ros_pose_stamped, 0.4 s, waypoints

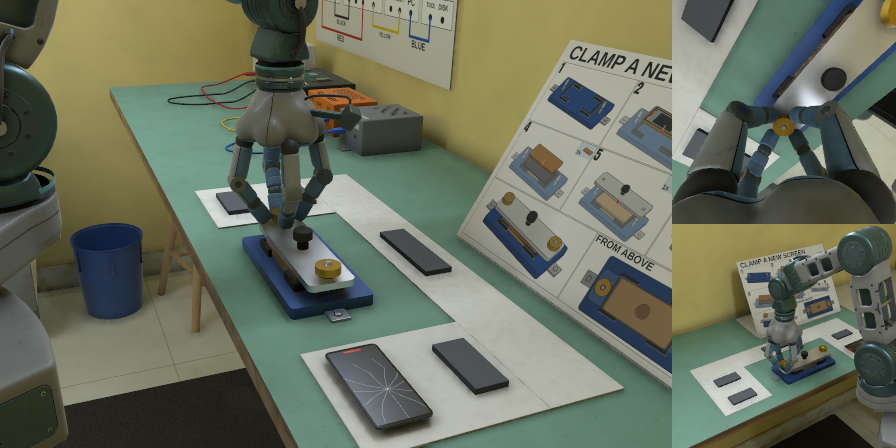R 506 19 56, 0 0 -100, -86 50 0, 27, tips 0 -23 158, 23 0 158, 0 23 158, -23 0 158. Base. Camera -73 -592 387, 69 61 -39, 67 -74 2
pose: {position: {x: 0.5062, y: 0.0193, z: 0.0559}, orientation: {x: 0.499, y: -0.867, z: 0.000, w: 0.000}}
gripper: {position: 0.0269}
thumb: {thumb_x: 0.0000, thumb_y: -0.0228, thumb_z: 0.1584}
index: {index_x: 0.0229, index_y: 0.0000, index_z: 0.1583}
middle: {middle_x: 0.0000, middle_y: 0.0231, middle_z: 0.1578}
ring: {ring_x: -0.0234, ring_y: 0.0000, ring_z: 0.1582}
base: {forward: 0.0000, left: 0.0000, turn_left: 0.000}

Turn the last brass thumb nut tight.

pose: {position: {x: 0.5057, y: 0.0200, z: 0.0553}, orientation: {x: 0.057, y: -0.998, z: 0.001, w: -0.001}}
gripper: {position: 0.0083}
thumb: {thumb_x: 0.0000, thumb_y: -0.0116, thumb_z: 0.1530}
index: {index_x: 0.0072, index_y: 0.0000, index_z: 0.1499}
middle: {middle_x: 0.0000, middle_y: 0.0071, middle_z: 0.1496}
ring: {ring_x: -0.0069, ring_y: 0.0000, ring_z: 0.1499}
